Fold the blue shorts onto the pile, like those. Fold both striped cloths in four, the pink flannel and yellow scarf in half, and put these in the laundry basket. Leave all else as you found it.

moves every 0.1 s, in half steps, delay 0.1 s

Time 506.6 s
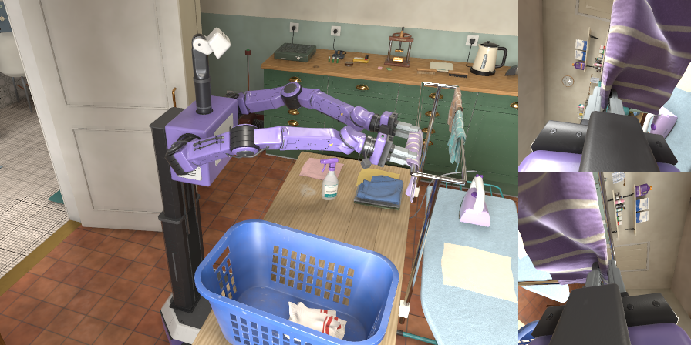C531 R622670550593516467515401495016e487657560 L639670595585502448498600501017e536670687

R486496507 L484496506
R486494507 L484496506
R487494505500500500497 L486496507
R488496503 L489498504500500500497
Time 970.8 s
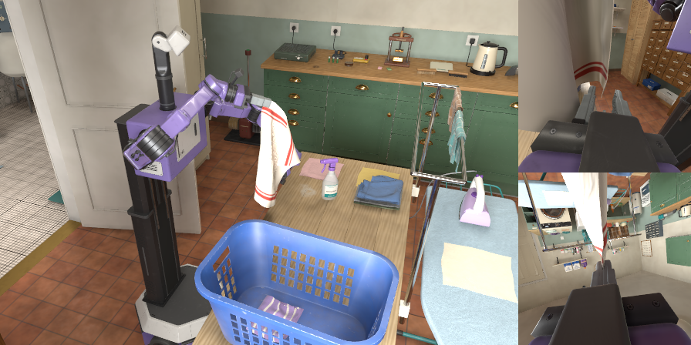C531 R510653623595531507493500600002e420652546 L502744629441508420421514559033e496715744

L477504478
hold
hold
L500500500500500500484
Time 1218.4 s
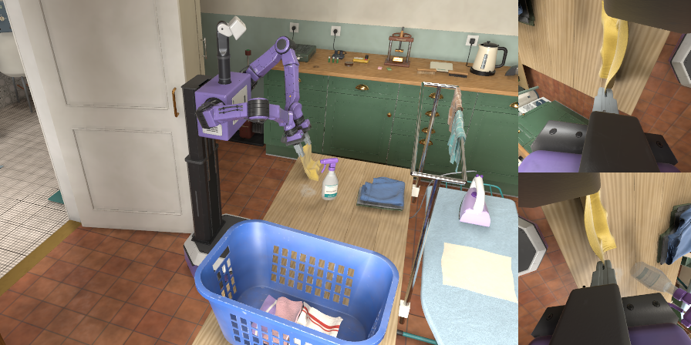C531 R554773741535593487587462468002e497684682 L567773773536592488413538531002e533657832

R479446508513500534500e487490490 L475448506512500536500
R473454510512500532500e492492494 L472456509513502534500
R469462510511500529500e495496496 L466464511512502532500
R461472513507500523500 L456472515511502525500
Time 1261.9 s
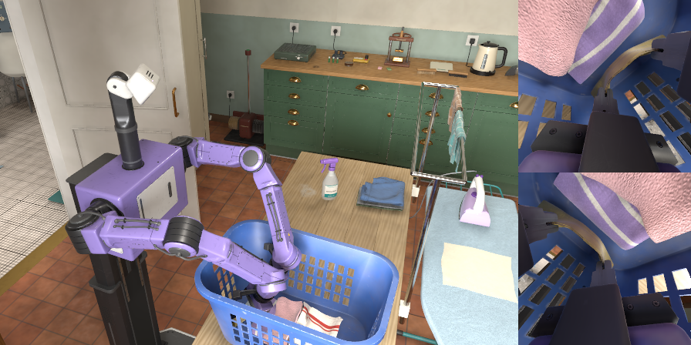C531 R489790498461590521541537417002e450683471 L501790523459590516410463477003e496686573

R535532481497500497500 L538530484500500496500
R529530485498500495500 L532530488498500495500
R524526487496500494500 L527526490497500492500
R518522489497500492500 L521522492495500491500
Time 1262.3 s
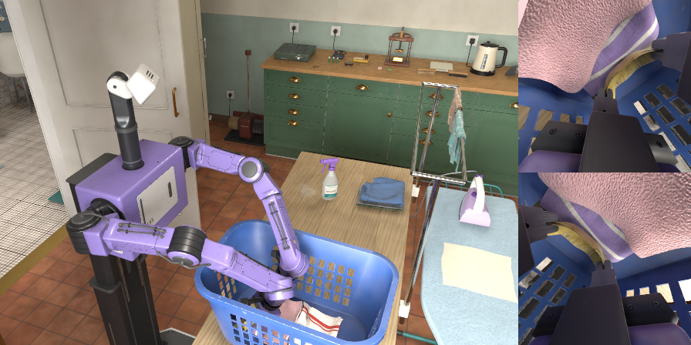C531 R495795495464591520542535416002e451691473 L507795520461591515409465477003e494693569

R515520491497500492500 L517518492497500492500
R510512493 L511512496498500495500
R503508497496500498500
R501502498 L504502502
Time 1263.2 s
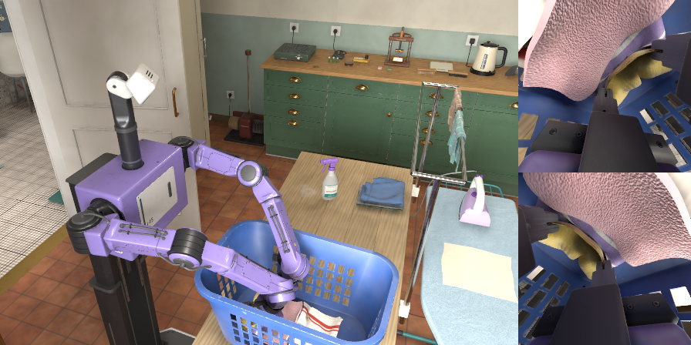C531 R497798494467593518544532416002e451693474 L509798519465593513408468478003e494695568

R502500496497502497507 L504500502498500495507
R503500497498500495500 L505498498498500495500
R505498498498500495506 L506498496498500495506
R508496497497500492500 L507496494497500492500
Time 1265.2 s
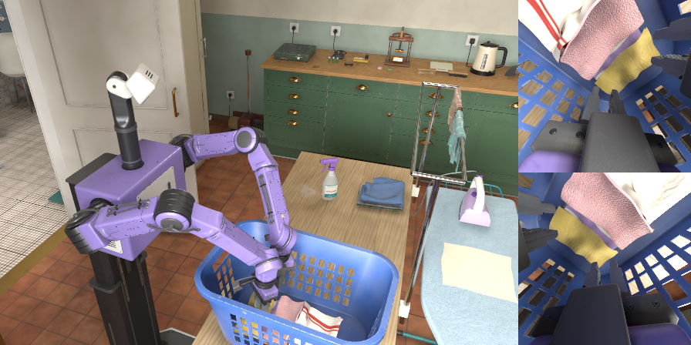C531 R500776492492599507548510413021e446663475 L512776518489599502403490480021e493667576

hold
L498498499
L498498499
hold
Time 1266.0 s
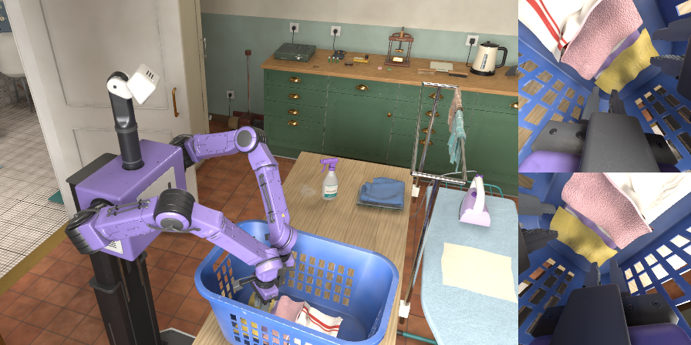C531 R500772492492599507548510413024e444660475 L512772518490599502403490480024e492664577

R489420499497500497500 L492422507499500497500
R489416499 L492416507499500497500
R489412499499500497504 L494412508499500497504
R487406499499498497500 L492404512500502496500e475444539
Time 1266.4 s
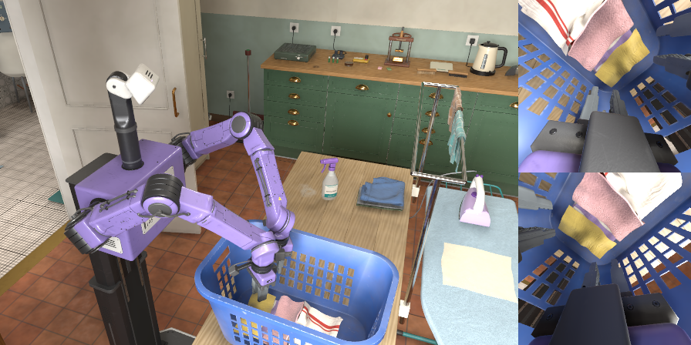C531 R498756492494600506549508413028e438649475 L511756520492600501402492480028e488653582

R483398499498494495508 L488398512498504495507
R478390501496490494500e437438493 L484390517497506492500
R473388501494488493508e433440493 L480388519497508492509
R472398503494484493500 L477398520499512493500
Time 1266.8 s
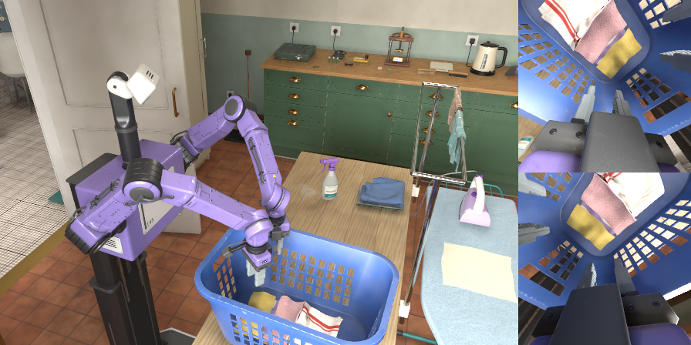C531 R495737492499600503553503415044e426637474 L508736522497600499401497483044e481642591

R472412504495480496511 L477412522500516496511
R470428508498472499500 L474428523500522496500
R468440507498468499510 L471440524501528498510
R466450511499466502500 L469450523503530499500
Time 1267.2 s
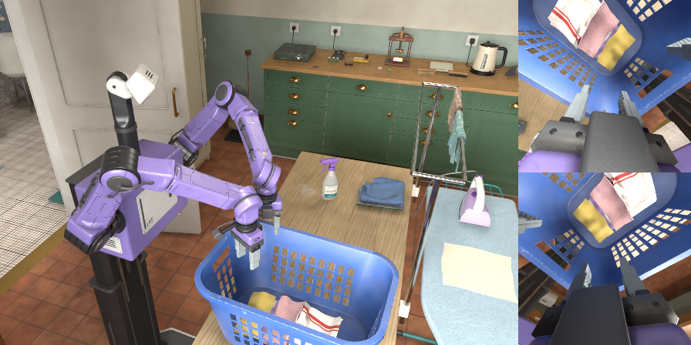C531 R490723493501600501564501423065e418631473 L504723526500600498400500494065e476636598

R465456510499466502508 L468456523502528501508
R466464511499468502500 L468464523502526501500
R466472511498472499507 L468472523502524501507
R466480511497474501500 L468480523503524499500
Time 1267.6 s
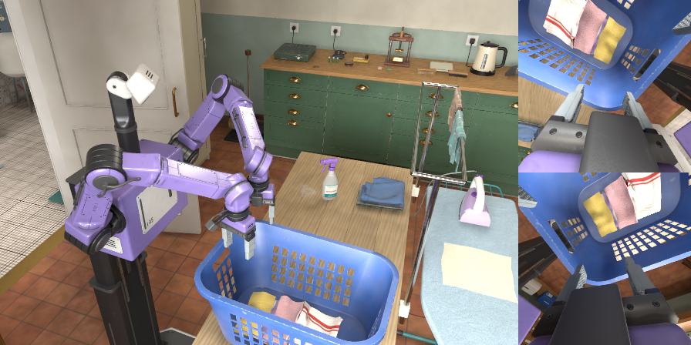C531 R483715495500600501579500439080e411628469 L498715530500600499401500513080e472633605

R469486510499476502500 L470488522502520501500
R479494508499484502500 L481492513500514500500e499502522
L491498505e504504511
hold
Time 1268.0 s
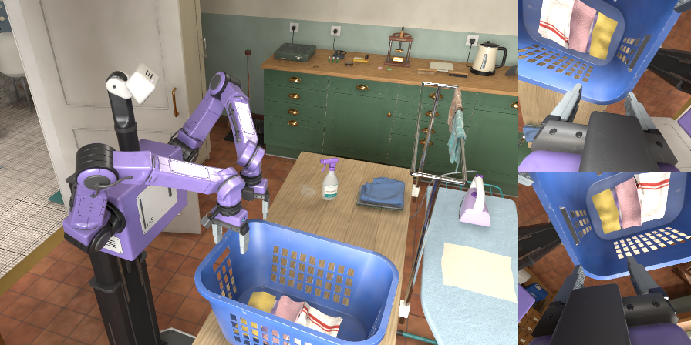C531 R478713497500600500587500450080e406626468 L493712534500600500403500524080e471633611

hold
L500500500
hold
hold
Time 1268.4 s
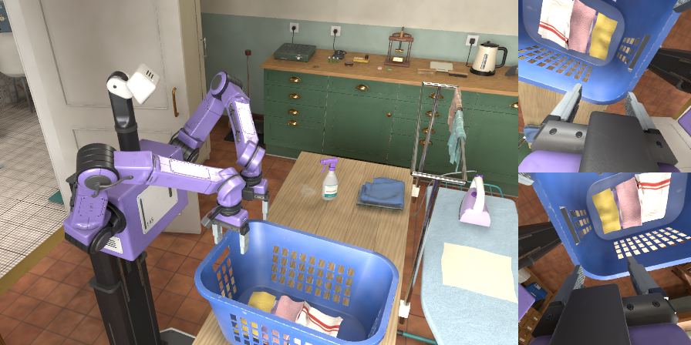C531 R478713497500600500587500450080e406626468 L493713534500600500403500524080e471633611

R498498499
L499500502
hold
hold
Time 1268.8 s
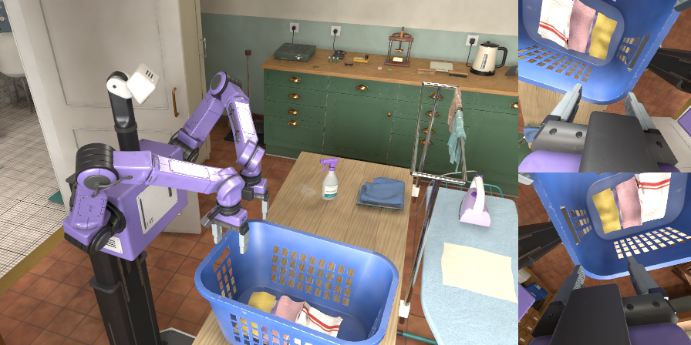C531 R478713497500600500587500450080e406626468 L493713534500600500403500524080e471633611

hold
hold
hold
hold
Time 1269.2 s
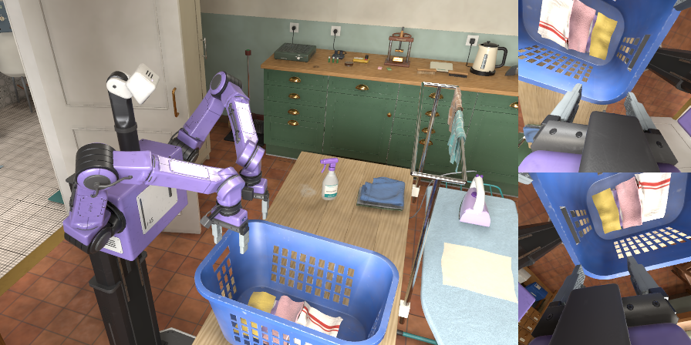C531 R478713497500600500587500450080e406626468 L493713534500600500403500524080e471633611

hold
hold
hold
hold
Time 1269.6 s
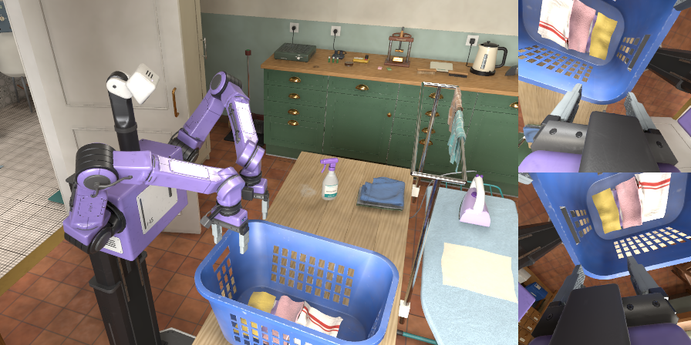C531 R478713497500600500587500450080e406626468 L493713534500600500403500524080e471633611

done
